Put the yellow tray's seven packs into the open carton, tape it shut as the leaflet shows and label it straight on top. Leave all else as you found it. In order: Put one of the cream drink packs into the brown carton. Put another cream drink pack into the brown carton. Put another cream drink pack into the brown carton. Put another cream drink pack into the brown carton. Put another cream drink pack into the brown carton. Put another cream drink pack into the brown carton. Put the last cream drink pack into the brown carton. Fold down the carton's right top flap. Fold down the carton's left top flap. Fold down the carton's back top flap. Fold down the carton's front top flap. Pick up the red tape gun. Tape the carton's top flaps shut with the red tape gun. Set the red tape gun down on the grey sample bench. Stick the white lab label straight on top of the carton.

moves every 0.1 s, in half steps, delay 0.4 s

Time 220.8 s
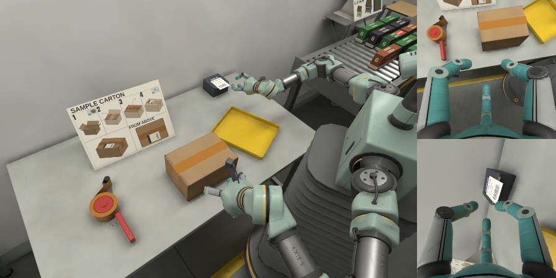C548 R554717554443538573499589453036t500474647i522513647m478513647e652667525 L523668352470577557559468574061t500539646i533481647m467480647e577639260

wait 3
R502498499
hold
hold
R494504505513496490500e482498496
R487512510524490482500e469498493
R483516513533488474500e461502489
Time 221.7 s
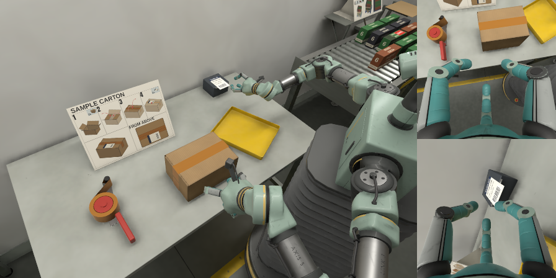C548 R554718555443536574502590457036t500474647i522513647m478513647e651667524 L523668352470577557559468574061t500539646i533481647m467480647e578639260

R483514513533488474500
R490510510524492482500
hold
hold
hold
hold
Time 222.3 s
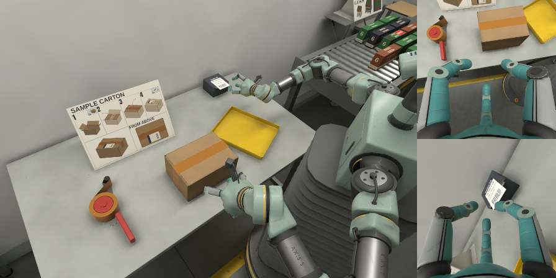C548 R551720557443532576515595472036t500474647i522513647m478513647e646667523 L523668352470577557559468574061t500539646i533481647m467480647e577639260

hold
R498516507
R493536513499498498500
R487562523
R483578531
R480572536
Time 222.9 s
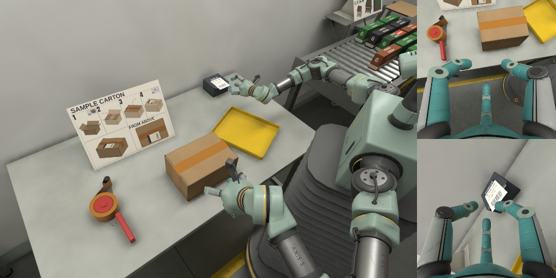C548 R551721557443531576518595476036t500474647i522513647m478513647e645667523 L523668352470577557559468574061t500539646i533481647m467480647e578638260

R477558538
R477536538
R475522537
R475512537
R476506534
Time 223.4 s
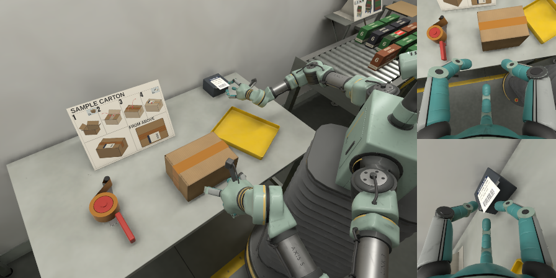C548 R547733562442531575519595475036t500474647i522513647m478513647e639674519 L523669352470577557559468574061t500539646i533481647m467480647e578638260

R484502525
hold
hold
Rt500505500i497498500m504498500
Ri496497500m505497500
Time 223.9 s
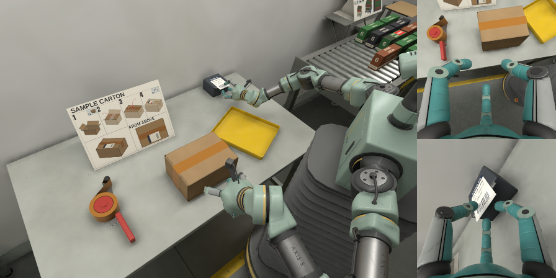C548 R542737569442531575519595475036t500474647i522513647m478513647e632677515 L523668352470577557559468574061t500539646i533481647m467480647e578638260

Rt500506500
Rt500506500i496497500m505497500
Rt500505500i496498500m505497500
Rt500506500i496498500m505497500
Rt500506500i495498500m505497500
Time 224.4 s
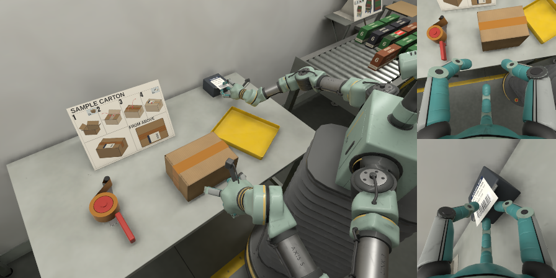C548 R542737570442531575519595475028t500478647i520511647m481511647e632677514 L523668352470577557559468574061t500539646i533481647m467480647e578638260

Rt500505500i495498500m505497500
Rt500506500i495497500m505497500
Rt500506500i495497500m506497500
Rt500506500i495497500m506497500
Rt500500499i495497500m506497499
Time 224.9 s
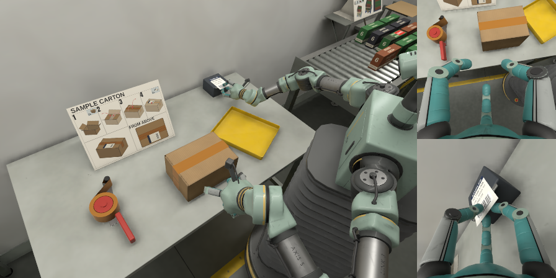C548 R541737570442531575519595475013t500487647i514508647m488507647e632677514 L523668352470577557559468574061t500539646i533481647m467480647e578638260

Ri495497500
Rt500504498i498498499
Rt500514494i488493492m513491491
Rt500522488i478487482m523486481
Rt500527483i472484475m529482473
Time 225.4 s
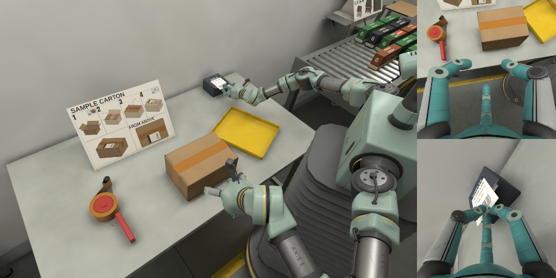C548 R542737570442531575519595475002t500490648i508505648m494505648e632677514 L523668352470577557559468574061t500539646i533481647m467480647e578638260

Rt500525484
Ri474484477m528483475
hold
hold
R506494495
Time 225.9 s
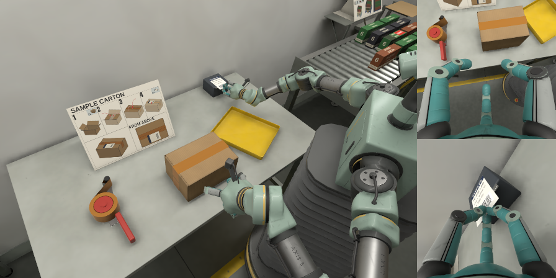C548 R541737571442531575519595475000t500493647i506504646m496504647e632677514 L523669352470577557559468574061t500539646i533481647m467480647e578638260

R508488494
R509484493
R511480491
R511472489
R509462493
R503458498
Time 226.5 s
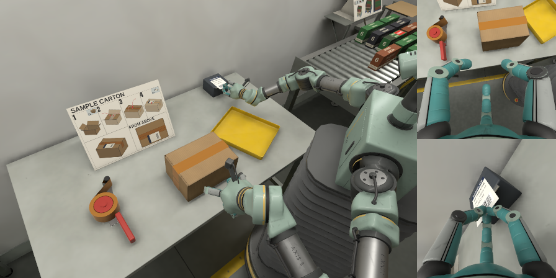C548 R541736571442531575519595475000t500493647i506504646m496504647e632676515 L522669352470577557559468574061t500539646i533481647m467480647e578638260

R501460502e500472510
R501470502
hold
hold
hold
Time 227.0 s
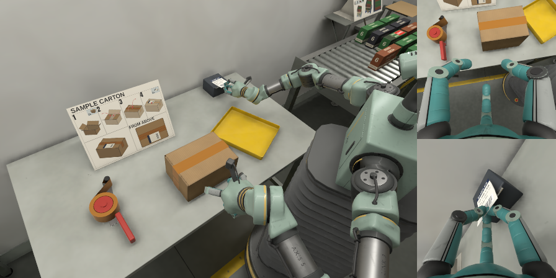C548 R543731569442531575519595475000t500493646i506504646m496504646e635672518 L523668352470577557559468574061t500539646i533481647m467480647e578638260

hold
hold
R503480498 L497488512502502496500t500496500i497502500m504503500
R506460495 L488476527503502490500t500488500i490506500m511507500
R508428491 L472458549505506481500i490506500
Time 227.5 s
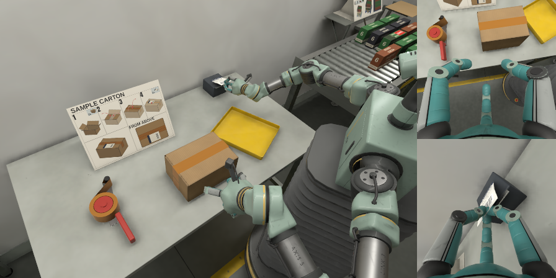C548 R543728569442531575519595475000t500493646i506504646m496504646e635670518 L523668352470577557559468574061t500539646i533481647m467480647e578638260

R507402487 L461446571506508472500t500488500i490506500m511506500
R506380478500498500500 L450442589510510464500t500488500i489506500m512506499
R499366466500494497500 L443448602509510460500t500488500i490506500m512506499
R481368446499484496500 L439476611510512457500t500488500i489506500m511506500
R460380425498474494500i474485478e504426512 L440508612509512455500t500497499i496502498m504503498
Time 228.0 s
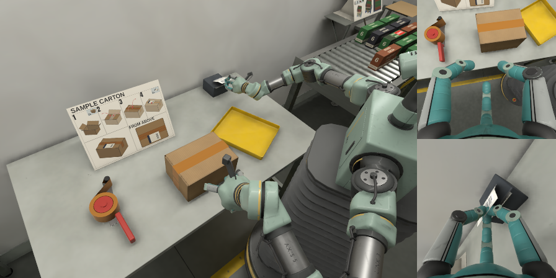C548 R543722568442531575519595475000t500493646i506504646m496504646e638666521 L520665356476577559558463572041t500528646i525485647m476486647e567643267

R441408407495466491500e484434502 L442548608508512458500t500490495i487508493m513508493
R425434394494460489500e464444493 L444582601507510459500t500499499i498502499m502502499
R417454387495456486500 L448606593505510464500t500491497i489507495m511506495
R417464382494454489500 L454622584504510466500t500486493i483510489m517509489
R421472382494454489500 L458632576502508470500t500502503i502498503m497498503
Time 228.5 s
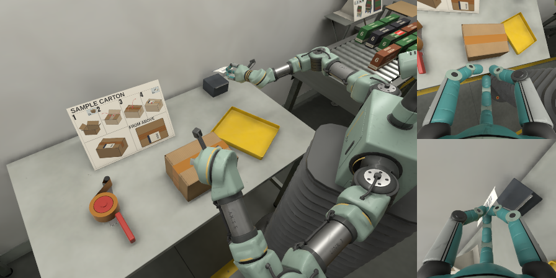C548 R540699560437533570523594476000t500493646i506504646m496504646e642652525 L510660376502577564551444565012t500514646i513492646m489493646e544650291

R426476378494452489500 L463634569502508473500t500503501i501498501m499499501
R433480375495452491500 L468626563502506476500t500502501i500499501m500500501
R441482371497452492500 L473614554501506479500t500501501i501499502m497498502
R453488367497452492500 L480590543501504484500
R460490364496452495500 L486568531501502489500
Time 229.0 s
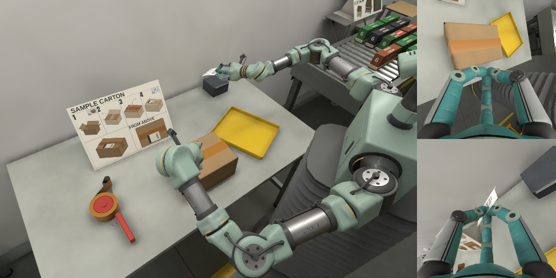C548 R524692538423541549536591481000t500493646i506504646m496504646e634644522 L500681393524572566540431560001t500509645i508496645m494496645e535661310

R471496358496452495500 L492540519
R480498356498452497500
R491504351498452497500 L502506503500500500500
R501508350496452498500 L503498500
R508512347497452500500
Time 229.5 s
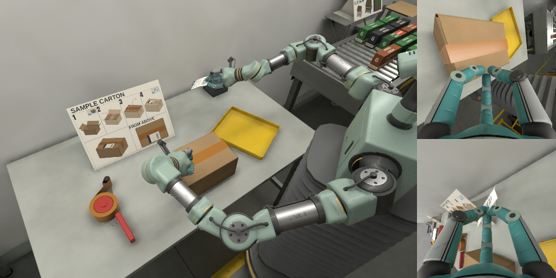C548 R512689513414546522545589492000t500493646i506504646m496504646e627640519 L495700402536567565533426558006t500511647i509495647m491494647e533668324

R516516348496452501500
R524518348497454502500
R529520348495456504500
R536522351496458505500
R539524351496458505500
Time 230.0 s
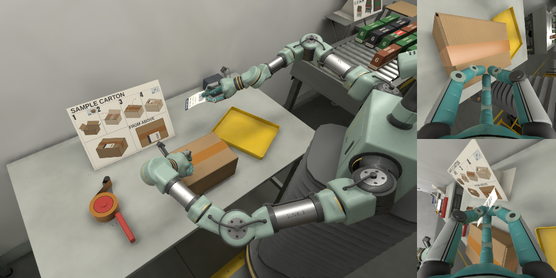C548 R510691484412547494547588505000t500493646i506504646m496504646e622639516 L495702403536567565532425558006t500511647i509495647m490494647e533669325

R543524353496458505500
R544524355496460505500
R542522364496462505500
R538522379496468505500
R531514403496474505500
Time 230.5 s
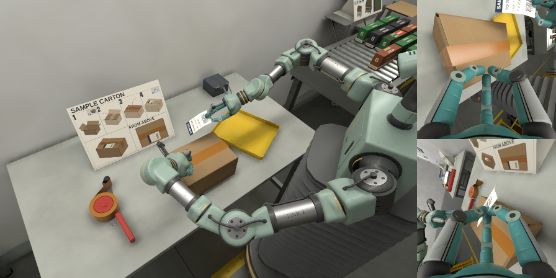C548 R516695454416545468542589516000t500493646i506504646m496504646e617645513 L495702403536567565532426558006t500511647i509495647m490494647e533669325

R525512430498480504500
R517506457
hold
hold
hold
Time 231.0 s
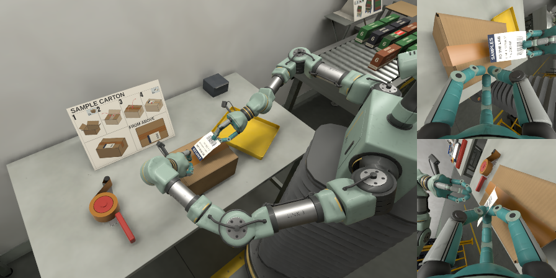C548 R523700430424542450535591523000t500493646i506504646m496504646e612653508 L495702403536567565532426558006t500511647i509495647m490494647e533669325

hold
hold
hold
hold
L506498501
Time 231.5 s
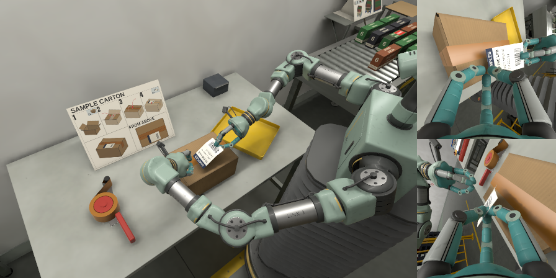C548 R524701426426541447533591524000t500493646i506504646m496504646e611653508 L495702403536567565532426558006t500511647i509495647m490494647e533669325

L507498502
hold
L504496502
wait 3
R500514500500496500500
R500530500500494500500
R500546500498492501500
R501550502 L507500502
R505548504498496501500 L515508509
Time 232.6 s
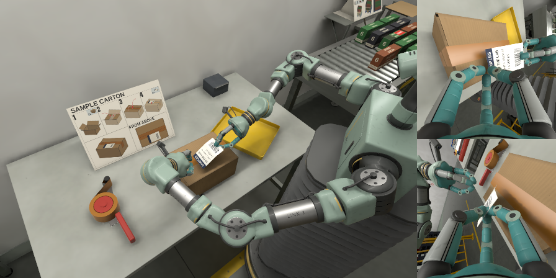C548 R524701426426541447533591524000t500493646i506504646m496504646e611654508 L495702403536567565532426558006t500511647i509495647m490494647e533669325

R508546507 L526518518
R512542509500498500500 L539528528
R513540510 L548536536
R515538509 L555542541
R513534507 L556544543
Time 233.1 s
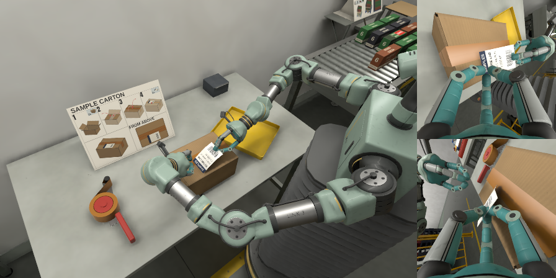C548 R524709426428540443532591525000t500493646i506504646m496504646e612661507 L496703404536567565533426558006t500511647i509495647m490494647e533670325

R511524507 L551544539
L542542531
L530540522
R503500500 L521538514
L515536509
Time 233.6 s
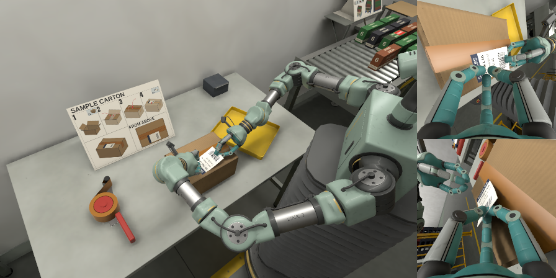C548 R525717427429541443532591525000t500493646i506504646m496504646e615668507 L504710410536567565533426558006t500511647i509495647m490494647e536676324

Rt500518489i480488484m522486483 L511532504
Rt500506497i492496496m508495495 L507522502
Rt500499500i501500500m499500500
Rt500498500i502501500m498501500 Li501498500m500498500
Rt500497500i502501500m497502500 Li501496501
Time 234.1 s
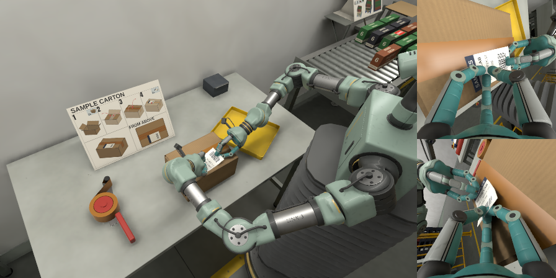C548 R526718428428541443532591525000t500493646i506504646m496504646e615668507 L509718414536567565533426558006t500511647i509495647m490494647e538681325

Rt500497499i503502499m496502500 Li502495501m499496501
Rt500493499i504502500m491504500
Rt500495500m489504500 L504506499i502494502m499495502
Rm488504500 Li503493502m499494502
Ri502501500m490504501
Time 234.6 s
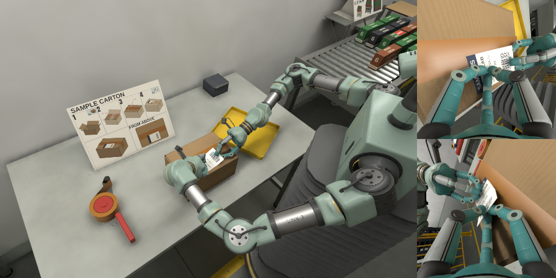C548 R526718428428541443532591525003t500490647i509505647m495505646e615668507 L509720414536567566532425558003t500511647i508498645m491497646e538682325

Li503493502m498493502
Rm495503502 Li503493503
Li503492503m498492503
Rm496503503
Rm497503503 Li503492503m497492503
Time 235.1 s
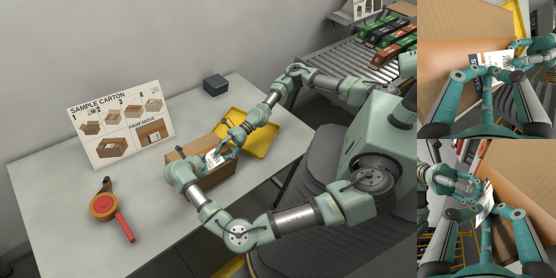C548 R526718428428541443532591525015t500484647i513507646m485507645e615668507 L509720415536566566532425558004t500511647i509497645m491497645e538682325

Li503492503m497492503
Rm498503502 Li503491503m497491503
hold
Rm500503501 Lm496491503
Li504491504m496491503
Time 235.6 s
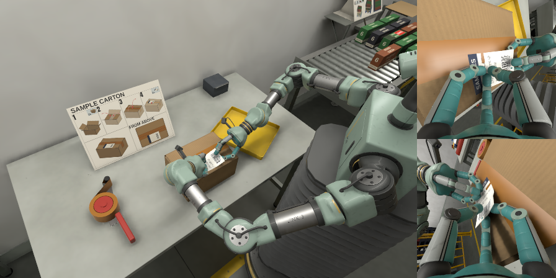C548 R526718428428541443532591525016t500484647i514508646m484508647e615668507 L509719415536566566532425558004t500511647i509496646m492496646e538682325

Rm500503501
Rm501503501 Lm496491503
Rm501503500 L503510498497500500500m496491503
R498500504500496500500m502503500
R495498506500490500500 Lm496490503
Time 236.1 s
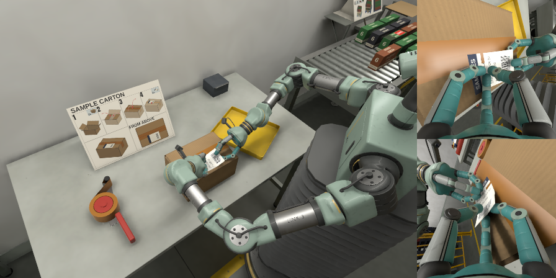C548 R526718428429541443532591525017t500484647i514507646m484508648e615668507 L509719415536566566532425558004t500511647i509495646m491495646e538682325

R493498511501486502500m502503500 Li505491503
R491498512501486502500 Lm495490503
R493500511501490502500m502503499 Li506491503
hold
R500500503500496500500m502503499
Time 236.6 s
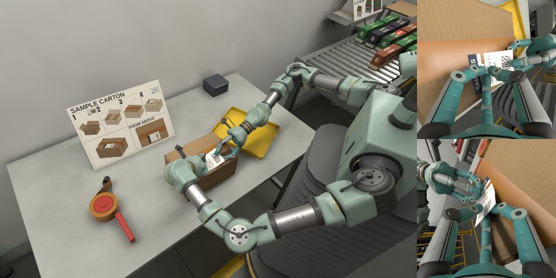C548 R526718428430541441531591526016t500484647i513507646m485508648e614667507 L509719415536566566532425558005t500511647i508495647m491495646e538682325

Lm495490504
Li506491504
R500498500
R501498502i500501501 Lm494490504
R505498504 Li507491504
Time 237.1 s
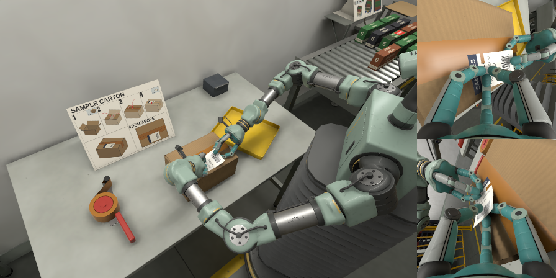C548 R525718429434541437530591528015t500484647i513507646m487507646e614665507 L509719415536566566532425558005t500511647i509495646m491495646e538682325

R512498509
R517498512 Lm494489504
R519496515m500503501 Li507490504m493489504
R526496520
R531494524
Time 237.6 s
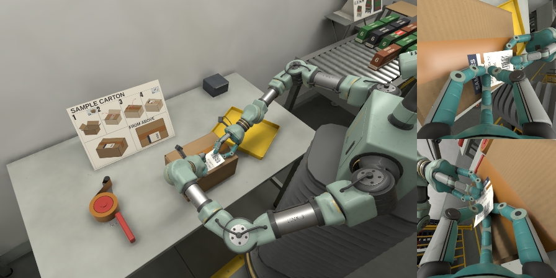C548 R525718430434541437530591528015t500484647i514508647m487508646e614665507 L509719415536566566532425558005t500511647i509495646m491495646e538682325

R535494526m499502501 Li508491504
R535494526m499501501
Ri500499499m499500500
R516496511m500498500 Lm492489504
hold
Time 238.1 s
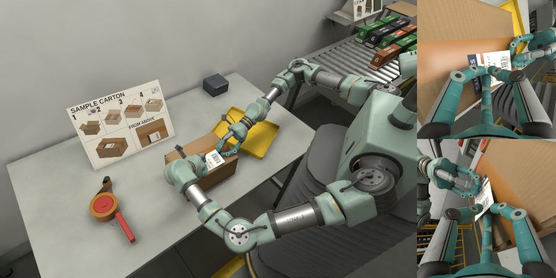C548 R530718433434541437530591528016t500484647i514508647m487510647e619664511 L509719415536566566532425558005t500511647i509494646m491495646e538682325

L502510496
Li509491504
hold
R502494499 L506510498
R511482501500504500500 L520510503
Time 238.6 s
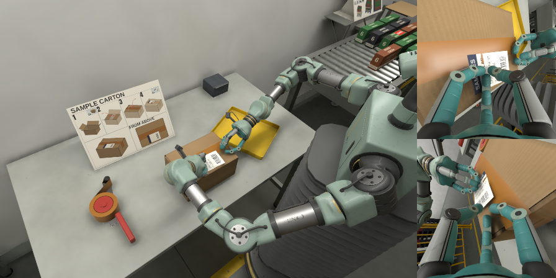C548 R533717436434541437529591528015t500484647i513507646m487509647e622664513 L509719415536566566532425558005t500511647i509494646m491495646e538682325

R524466504500508500500 L535510509m492490504e509518498
R537448509500510500500 L550510519
R547436512500512500500t500496500i503502501m496501500 L560512529497500500500m491491504
R554428514500510500500t500488500i511507501m489505500 L567512537i503492503m491492504
R557426514500510500500t500480499i518511500m482510499 L567512541i501493502
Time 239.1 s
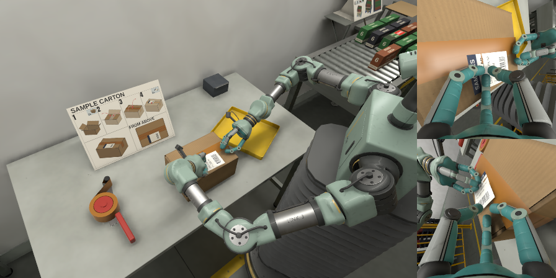C548 R534716436433541438530591528015t500484647i513507646m487508647e623663514 L510719415535566566532425558008t500511647i512493647m491493647e538682325

R555424516t500477500i522513500m478513500 L569514543i500493502
R555422516t500474500i524514500m475514500 L565514541i499493502m491493504
R554422514t500473500i525514500m475514500 L551512534
R554424514t500475499i525515499m475514499e546440523 L538512523i499494501m492494504
R547432512t500473499i525514499m475515499 L520512510i499494501
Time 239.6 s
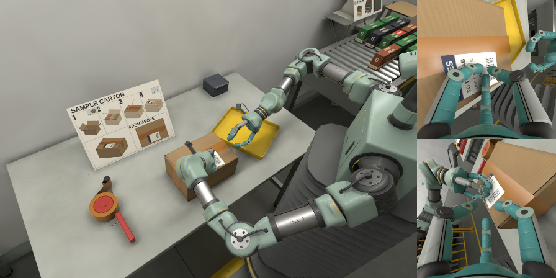C548 R543703438429541443532591526050t500466647i528516647m472516647e630654520 L520719421535567566532426558010t500511647i514493648m490493647e539685324

R540442512t500480500i521512499m479512499 L502512499m493494504
R526462508t500484500 L479512483i499494501m494493503
R515478503t500494501 L460510471m495493503
Rt500497500 L441510460
Rt500499499 L430508453m499491503
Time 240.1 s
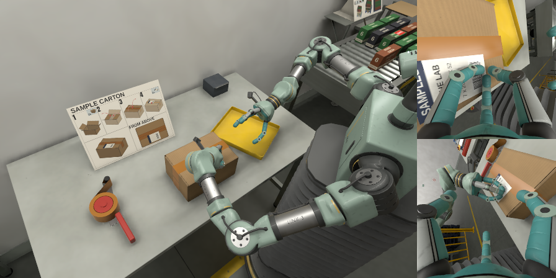C548 R552690441428541443532591525134t500425647i565538647m435538647e639642524 L526719425535567566532426558009t500511647i511494647m488494647e540686325

Rt500499499 L428508452m500491502
R500498497 L429508451m501491502
L430508453i503493502m502491501
L437508455m502490501
L453508466i504493503m503490501
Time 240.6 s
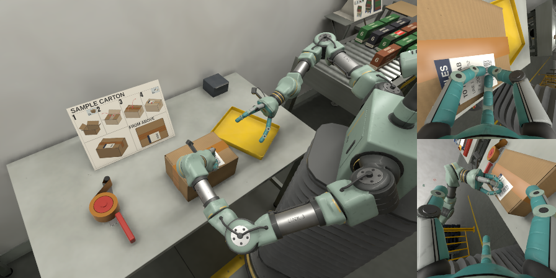C548 R554687442429541443532591525142t500418646i571541646m429541646e641640525 L516719420536566566532425558008t500511647i508495646m485497648e539683326

L470506475i505493503m503489501
L484496482i505493503m503489500
L487482483m503489500
L486454475i505493502
L485424464t500504500i507493501m497491501e487464483
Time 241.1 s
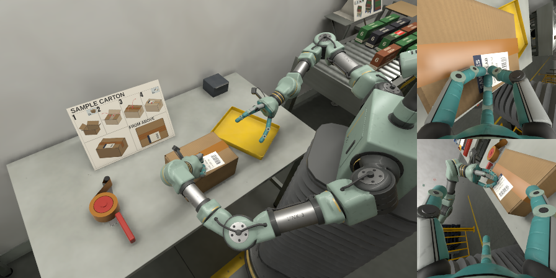C548 R554687442429541443532591525142t500418646i571541646m429541646e641640525 L506719413536566566532425558006t500511647i508495646m488496647e537680327

L484394449t500512500i511496499m488494500
L487378434t500519500i515496498m481497499
L488376426t500521500i519493499m477495499
L490380425t500525500i522490499m475492499
L491402436t500528500i524487500m475488500
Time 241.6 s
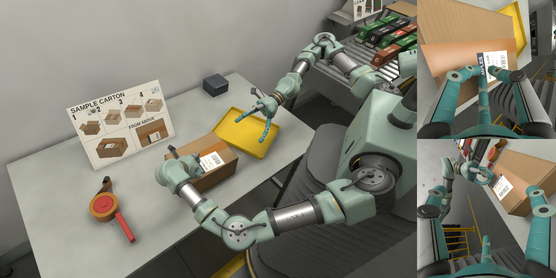C548 R554687442429541443532591525142t500418646i571541646m429541646e641640525 L502711408536567565532426559021t500515647i516487648m489484647e535676324

L493424452t500530500i525486500m475487500
L498452471t500527500i525486500m475486500
Lt500528499i521488500m479488500
Lt500516500i517490499m483491499
Lm490495499
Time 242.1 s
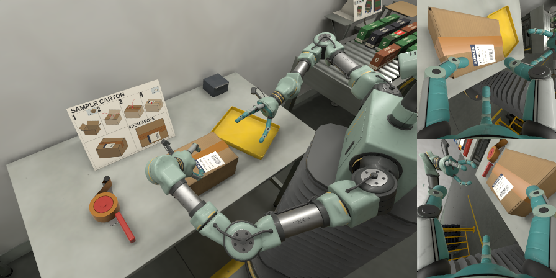C548 R554687442429541443532591525142t500418646i571541646m429541646e641640525 L500690396535567565532426559092t500554647i546473647m454473647e534664315

Lt500505499
Lt500504499
Lt500502499
Lt500499500
hold
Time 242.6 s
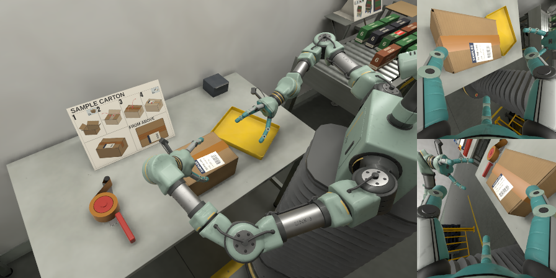C548 R554687442429541443532591525142t500418646i571541646m429541646e641640525 L500687394536567565532426559142t500580647i571459647m429459646e534662314

hold
hold
hold
hold
hold
